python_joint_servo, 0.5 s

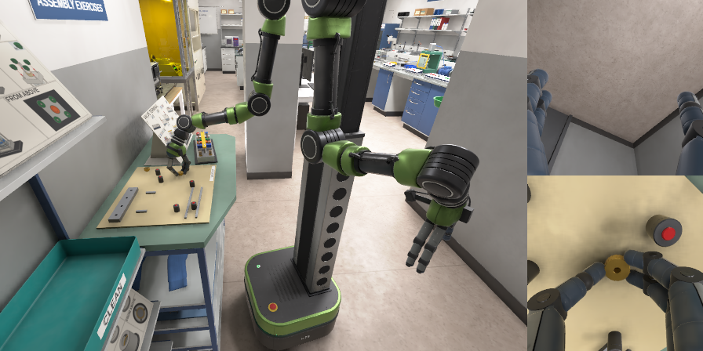R joints 14 2 78 33 -53 124, 510 -280 29, 0 0 -100, -88 -47 0, 18, tips 0 -18 146, 12 17 147, -12 18 147. L joints 100 0 110 -44 -108 -94, -59 576 209, -4 6 -100, -95 -33 2, 126, tips 0 75 145, 12 -74 147, -12 -74 147. Torso joints 834. Base. Camera 447 871 649, -26 -82 -51, -96 29 2
right.servo_j([0.248, 0.032, 1.355, 0.577, -0.920, 2.155])
right.gripper.move(0.018)
right.move_thumb(0.000, -0.018, 0.146)
right.move_index(0.012, 0.017, 0.147)
right.move_middle(-0.012, 0.018, 0.147)
left.servo_j([1.744, -0.006, 1.922, -0.763, -1.878, -1.643])
left.gripper.move(0.126)
left.move_thumb(0.000, 0.075, 0.145)
left.move_index(0.012, -0.074, 0.147)
left.move_middle(-0.012, -0.074, 0.147)
torso.move(0.834)
base.move(0.000, 0.000, 0.000)

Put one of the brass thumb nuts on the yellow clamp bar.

right.servo_j([0.248, 0.017, 1.433, 0.552, -0.973, 2.197])
right.gripper.move(0.001)
right.move_thumb(0.000, -0.004, 0.140)
right.move_index(0.012, 0.007, 0.143)
right.move_middle(-0.012, 0.008, 0.143)
